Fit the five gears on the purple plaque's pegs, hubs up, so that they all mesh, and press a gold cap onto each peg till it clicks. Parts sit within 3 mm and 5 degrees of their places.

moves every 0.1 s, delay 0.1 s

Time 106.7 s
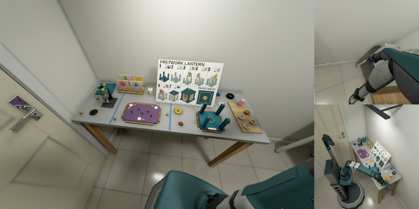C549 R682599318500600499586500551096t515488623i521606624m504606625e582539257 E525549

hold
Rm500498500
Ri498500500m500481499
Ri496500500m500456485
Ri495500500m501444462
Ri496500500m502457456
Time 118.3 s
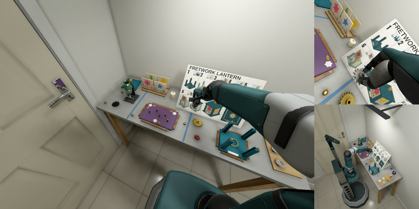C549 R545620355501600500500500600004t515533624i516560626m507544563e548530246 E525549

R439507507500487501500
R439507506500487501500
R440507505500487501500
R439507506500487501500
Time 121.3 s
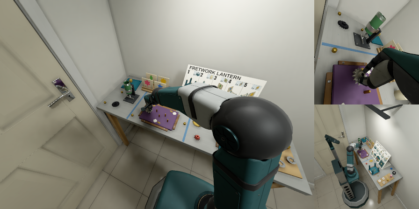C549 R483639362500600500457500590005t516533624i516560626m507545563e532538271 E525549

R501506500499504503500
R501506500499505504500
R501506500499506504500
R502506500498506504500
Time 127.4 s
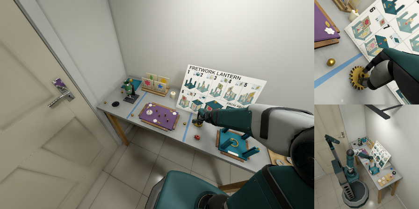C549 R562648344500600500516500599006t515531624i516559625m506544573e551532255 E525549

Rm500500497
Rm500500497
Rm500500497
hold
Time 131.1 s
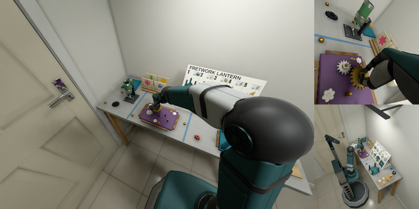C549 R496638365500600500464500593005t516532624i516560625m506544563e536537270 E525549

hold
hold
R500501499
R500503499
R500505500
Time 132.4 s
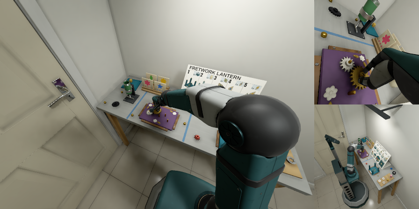C549 R496643364502600501462500592005t516532624i516560625m506544563e535538272 E525549

R500506500500500500500
R500505500
hold
hold
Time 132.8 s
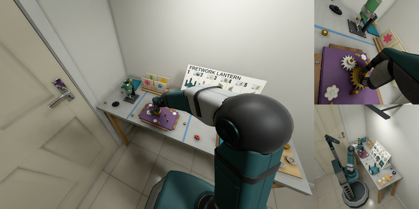C549 R496645364502600501462500592005t516532624i516560625m506544563e534539273 E525549

Rt501510497m500501499
Rt501505499i501496499
Rt500499500i500501500m500499500
R500499499t500497500i500502500m500499501
Rt500496500i500504500
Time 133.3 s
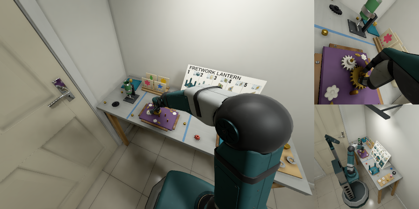C549 R496645364502600501462500592007t516531624i516561626m506544563e534539273 E525549

Rt500497500
Rt500499500i500503500m500500501
R501498500i499502500m500500505
R501490500m500500504
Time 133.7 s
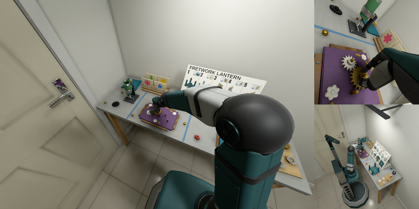C549 R496645364502600501462500592011t516528624i516564626m506544564e534539273 E525549

R498480501t500497500i500503500m500500508
R484474503500497500500m500500505
R469474505500495500500i500502500m500500505
R457476507500493500500
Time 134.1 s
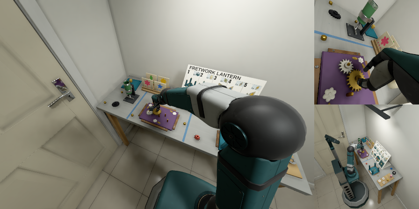C549 R493638365502600501460499592014t516526624i515567626m507543571e535538271 E525549

R451479508499493500500m500500502
R446487509499492501500
R444495509500492501500
R443502508500493501500
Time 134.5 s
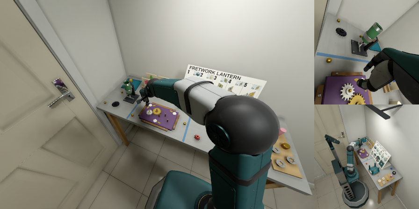C549 R472630369502600500450500587016t516525624i515568626m507543574e526542276 E525549

R444506507500493501500
R443508507500493501500
R443507509501494501500
R445507513500495501500
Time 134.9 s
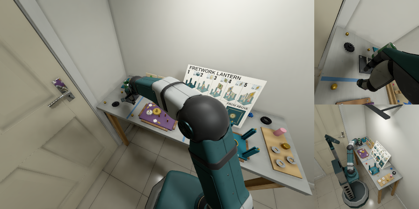C549 R449632372501600500441501581016t516525624i515568626m507543574e515551284 E525549

R447508517500496501500
R452510518501497501500
R457510518501497501500
R467509515501498501500
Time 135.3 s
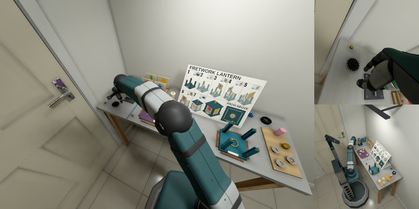C549 R431635378501600499437501578016t516525624i515568626m507543574e506563291 E525549

R474508511501498501500
R483504506
R490502504
hold
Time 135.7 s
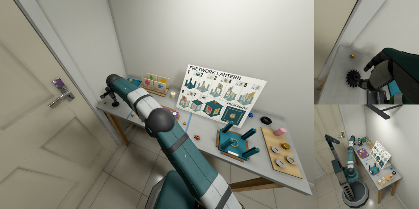C549 R419638383500600500435500576016t516525624i515568626m507543574e498579297 E525549

hold
R500500500
hold
R500502500i500499500
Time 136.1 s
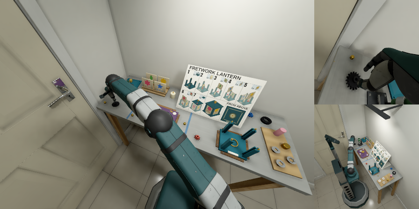C549 R418638384500600500435500576016t516525624i515568626m507543574e498579297 E525549

R501508500t500504500i501495499
R501515500t500502500i500498500
R501520500t500503499i500496499
R501520500t499500500i499501500
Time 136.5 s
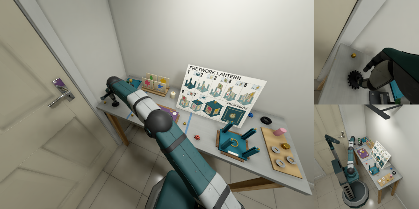C549 R419643384500600500435500576012t516527624i516566625m507543574e498580297 E525549

R501515500
R501510500
hold
R500502500
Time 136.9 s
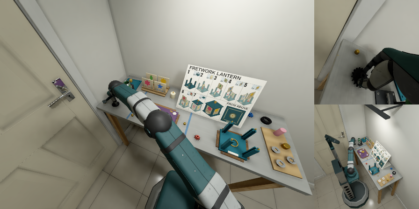C549 R419648384500600500435500576013t515527624i515566625m507543574e497581297 E525549

hold
Rt500505500i500496500
hold
Ri500495500
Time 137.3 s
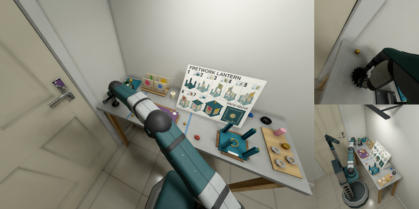C549 R419648384500600500435500576010t515529624i515565625m507543574e497581298 E525549

Rt500499500i500495500
Rt501500500i500499500
Rt501504499i501496499
Rt501510498i501494498m500500497
Rt501512497i502491497
Rm500500497
Ri501490497m500500497
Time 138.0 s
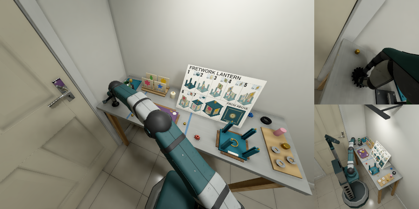C549 R419648384500600500435500576006t515532624i516561625m507544572e497581298 E525549

Rt500509498i500492498m500500497
Rt500506499i500495499m500500497
Rt500504499i500496499m500500497
R502495499
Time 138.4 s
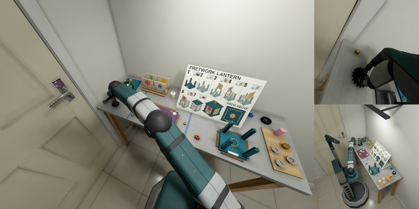C549 R419648384500600500435500576006t515532624i515561625m507544568e497581298 E525549

R504487498i501496499
R512477495500501500500
R524472490500502500500
R535471485500503500500
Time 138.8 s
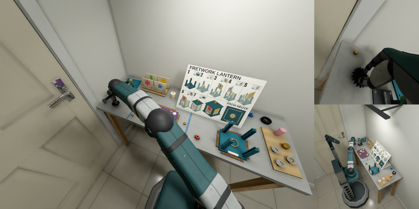C549 R421644383500600500435500576006t515531624i516561626m507544567e499577296 E525549

R542473482500503500500t500506498i500495498
R547477481499504499500t501507498i501494498m500501499
R551484482499505499500t501508498i501493498m500501498
R554490482499505499500t501509498i501492498
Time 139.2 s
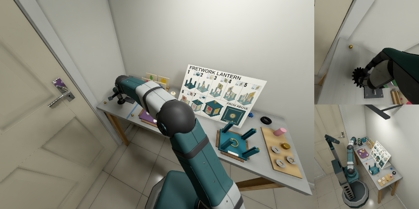C549 R437633376499600501439499579006t515532624i515561625m507544566e510557288 E525549

R555496484500506499500t501510497i501491497m500500498
R555498485499507500500i502490497m500500498
R556499486499507500500i502490497
R557497487499507499500
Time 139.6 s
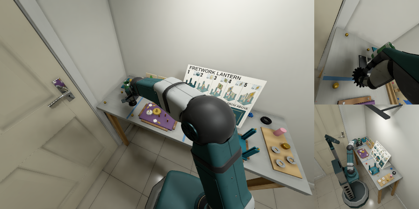C549 R458631369499600501446499584005t515533624i516561625m507545564e522544278 E525549

R557496488499508499500
R556496488499508499500
R556496487500509499500
R555495486500509499500
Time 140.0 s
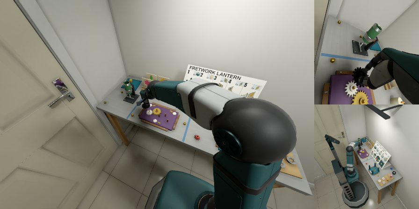C549 R483629362500600500457499590005t515533624i516561625m507545563e535536266 E525549

R553496486500509499500
R546497487499508499500
R538498490499507499500
R528499493500505499500
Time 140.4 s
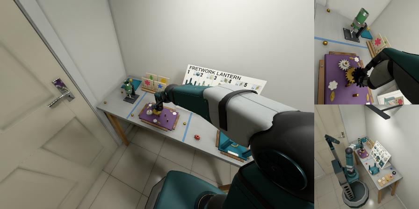C549 R501628357499600501467499594005t515533624i516561625m507545563e541533258 E525549

R519499496500503499500t501508498i501491497
R511500498t500504499i500495498
Ri500496499m500500501
R503500500t500504499m500500502
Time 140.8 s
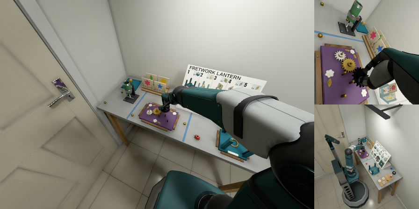C549 R509628355500600500471500596006t516532624i516561625m507545563e543532254 E525549

Rm500499503
hold
hold
R500508500
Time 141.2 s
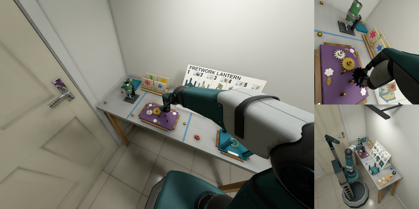C549 R510628355500600500471500596006t516532624i516562625m507544566e543532254 E525549

R500517500
R499522500
R499521500
R500516499
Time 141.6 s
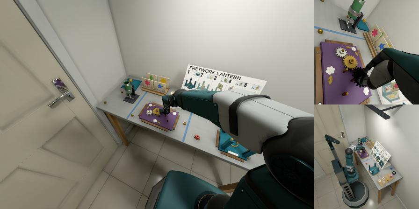C549 R510634355500600500471500596006t516532624i516562625m507544566e542533258 E525549

R501510499
R500504500
R500501500
hold
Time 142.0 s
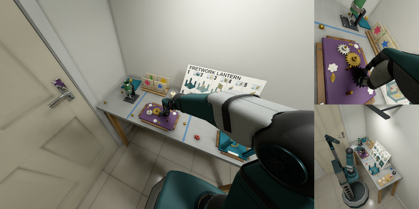C549 R510638355500600500471500596006t516532624i516562625m507544566e542533260 E525549

hold
R500501500
R500503500500501501500
R500505500500500500500
R500506500501497498500
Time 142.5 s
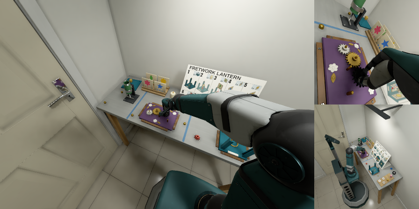C549 R510639354500600500472500596006t516532624i516562625m507544566e542533260 E525549

R500506499501494496500
R499506499502492495500
R499506499502492495500
R499506499502492495500
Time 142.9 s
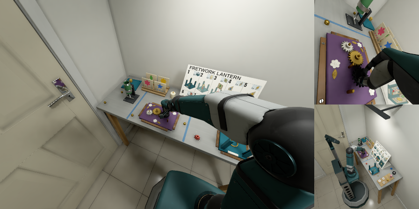C549 R510641354505600503464500593006t516532624i516562625m507544566e541534261 E525549

R500506499502493496500
R500506500
R500506500500499499500
R500506500
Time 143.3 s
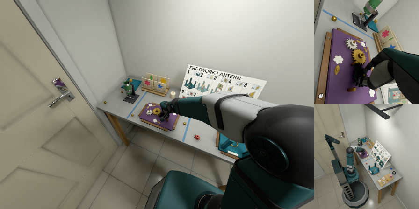C549 R510644354510599505457500590006t516532624i516562625m507544566e540534263 E525549

R500505500
R500503500
hold
Ri501494498
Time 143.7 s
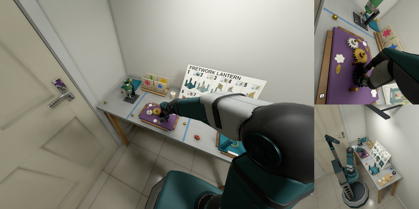C549 R509645354510599505457500590006t515532624i516562625m507544566e540534264 E525549

hold
Rt500503499i500496499
Rt500501500i500499500
R501499500t500499500i500502500
Rt500497500i500504500
hold
R500500500
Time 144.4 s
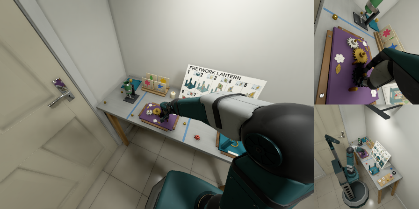C549 R510645354510599505457500590008t515530624i516563625m507544566e540534264 E525549

Rm500500502
R500498500t500499500m500501504
R500488500m499500504
R502477499500501500500t500497500i500503500m499501504
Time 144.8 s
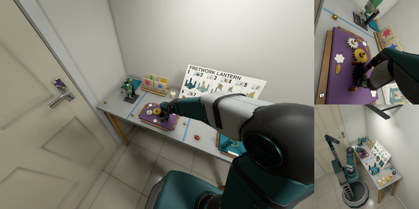C549 R510645354510599505457500590011t515529624i515566625m507544569e540534264 E525549

R509467497500504501500
R519464493499508503500m500500502
R534471488499512503500m500500502
R546483483498515503500
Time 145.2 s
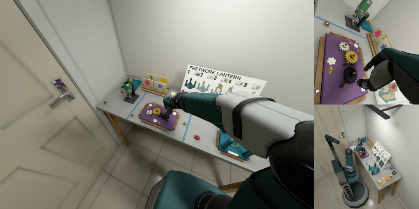C549 R515632352508600504464499593015t515526624i516568625m506544572e543532255 E525549

R552492482498517503500m500500502
R553497482499517503500
R552500482499517503500m500499501
R551501482499517503500
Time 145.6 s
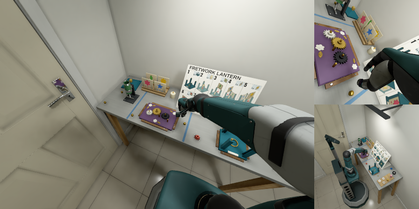C549 R534628345503600501486499599016t515526624i516569625m506544574e547530242 E525549

R548501484500516502500
R543502486500514501500
R536504488500511501500
R529506490499508500500
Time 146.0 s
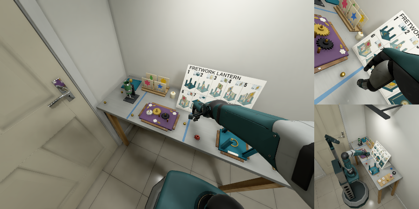C549 R552629338499600501509500600015t515526624i516569625m506543574e548530234 E525549

R521506493499505499500
R513504497500503499500
R507503499
hold
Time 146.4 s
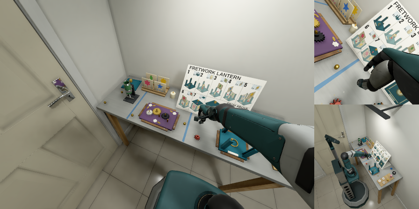C549 R558631336500600500514500599015t515526624i516569625m506543574e547530234 E525549

hold
hold
B498500499
B489500496
B474500490
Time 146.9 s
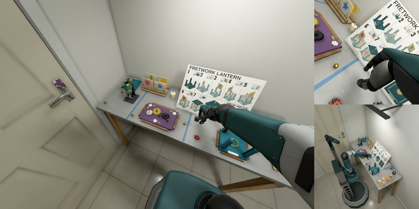C549 R558631336500600500514500599015t515526624i516569625m506543574e547530233 E525549

B460501484
B456501481
B463501485
R500500501 B479500492
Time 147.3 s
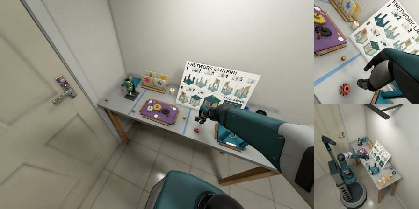C549 R558631336500600500514500599015t515526624i516569625m506543574e548530234 E525549

hold
hold
hold
hold
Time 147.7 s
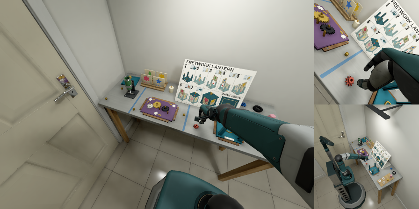C549 R558631336500600500514500599015t515526624i516569625m506543574e547530234 E525549

hold
hold
R500507500
R500514501
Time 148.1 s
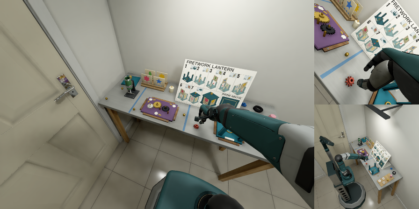C549 R558631336500600500514500599015t515526624i516569625m506543574e548530235 E525549

R500521501t500503499i500496499
R499525501t500501500i500498500
R499527500t500503500i500497500
R500526500t500506499i500495499m500500497
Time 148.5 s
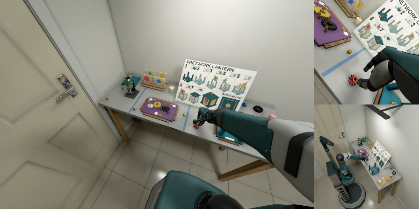C549 R558639336500600500514500599013t515527624i516567625m506543574e548530240 E525549

R501521500t500498500i500501500m500500501
R501516500t500502500i500498500m500501500
R500509499t500497501i500502501m500500502
hold
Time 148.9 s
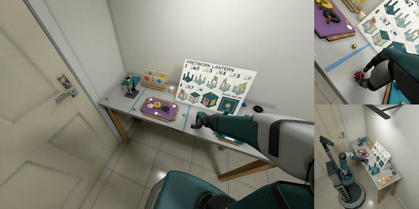C549 R558648336500600500514500599011t515529624i516565625m506544574e550531249 E525549

R500500500i499501500
Rt500504500i500496500
Rt500505500
Ri500495500
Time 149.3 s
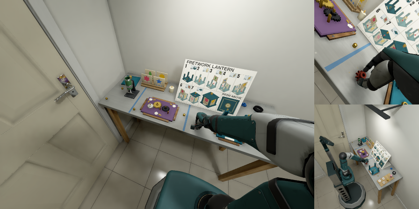C549 R558649336500600500514500599011t515528624i515566625m506543574e550531249 E525549

Rt500504500i500495500
Rt500501499i500498499
Rt500505498i501494498m500500499
Rt500509497i501491497m500500497
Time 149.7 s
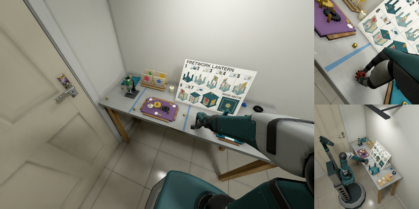C549 R558648336500600500514500599006t515532625i515562626m506543574e550531249 E525549

Rt501510497
Ri501491497m500500497
Rm500500497
Rm500500497
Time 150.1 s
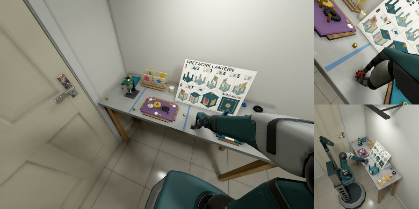C549 R558649336500600500514500599004t515533624i516560625m506543571e550531249 E525549

Rm500500497
hold
R500498500m500500497
R500490500
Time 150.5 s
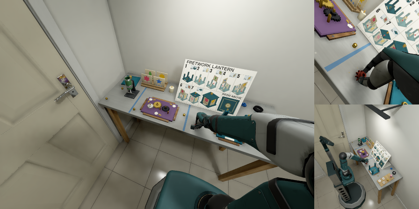C549 R558649336500600500514500599005t515532624i516560625m507544568e550531249 E525549

R499479501500499500500
R493468504500498500500m500500497
R485462508500496500500
R474463514500493500500
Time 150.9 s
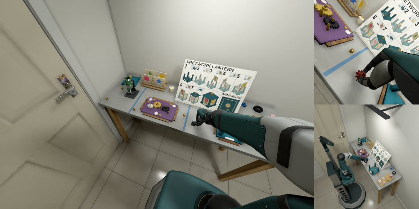C549 R555637338500600501511499599005t515533624i516560625m507544564e548530240 E525549

R464469520500490500500m500501499
R456479525499488500500
R451488527500487500500
R449495528500488500500
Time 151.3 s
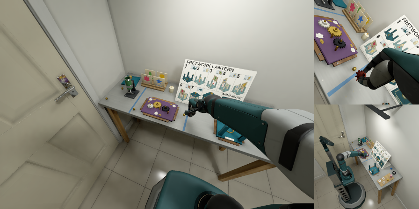C549 R542627346500600500498500600005t515533624i516560625m507545563e548530240 E525549

R448498528500488501500
R447500528500489501500
R448501527501490501500
R450502526501491501500
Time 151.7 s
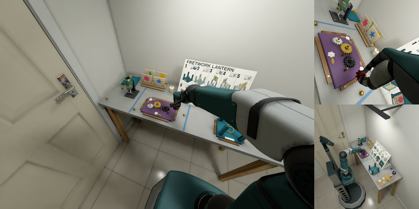C549 R522626357501600500481501598005t515533624i516560625m507545563e546531252 E525549

R453503524501492501500
R460504520500493501500
R469505515500495501500
R480506510
